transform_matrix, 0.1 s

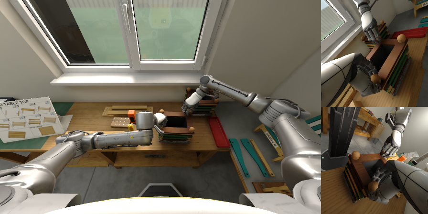R 606 -208 191, 1 0 -100, -48 88 0, 27, tips 15 28 134, 25 71 136, 6 72 136, -11 71 132. L 480 -4 191, -1 -1 -100, -85 52 1, 27, tips 15 -29 134, 25 -72 135, 7 -72 136, -12 -69 131. Base. Head 0 49. Camera 135 -1 787, 66 0 -75, 0 -100 0
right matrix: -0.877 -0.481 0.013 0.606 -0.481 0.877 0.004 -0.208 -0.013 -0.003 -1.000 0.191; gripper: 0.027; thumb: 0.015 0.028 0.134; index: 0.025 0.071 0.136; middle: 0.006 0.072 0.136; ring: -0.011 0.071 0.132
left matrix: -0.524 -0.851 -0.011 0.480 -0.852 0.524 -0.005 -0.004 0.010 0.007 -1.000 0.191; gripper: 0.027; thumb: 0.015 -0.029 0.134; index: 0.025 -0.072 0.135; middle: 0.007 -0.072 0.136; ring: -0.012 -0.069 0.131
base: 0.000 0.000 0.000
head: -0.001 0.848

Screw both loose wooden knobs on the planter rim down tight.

right matrix: -0.746 -0.666 0.003 0.606 -0.666 0.746 -0.002 -0.207 0.000 -0.003 -1.000 0.191; gripper: 0.011; thumb: 0.015 0.032 0.133; index: 0.025 0.068 0.135; middle: 0.006 0.071 0.135; ring: -0.011 0.067 0.132
left matrix: -0.311 -0.950 -0.004 0.480 -0.950 0.311 0.002 -0.003 -0.001 0.004 -1.000 0.192; gripper: 0.011; thumb: 0.015 -0.034 0.133; index: 0.025 -0.069 0.134; middle: 0.007 -0.071 0.135; ring: -0.012 -0.067 0.131
head: -0.004 0.848
